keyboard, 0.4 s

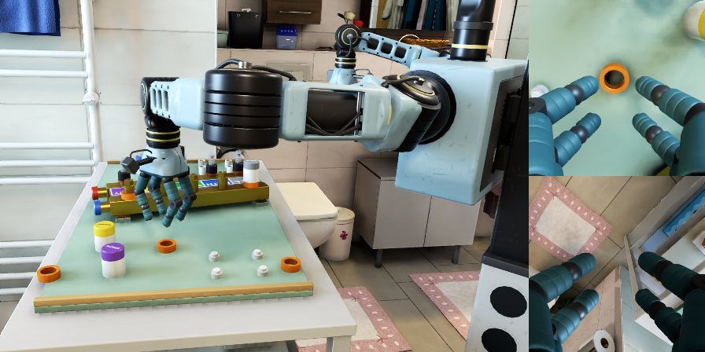R 236 244 1376, 0 100 0, -62 0 -79, 34, tips 18 -25 131, 19 25 131, -19 25 131, -19 -24 131. L -175 347 814, -1 100 -1, -84 -1 54, 29, tips 19 23 131, 19 -23 131, -19 -22 131, -19 22 131. Base. Camera 432, 1 31 95, 100 -4 0

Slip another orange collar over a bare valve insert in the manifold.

R> x1 L> f4
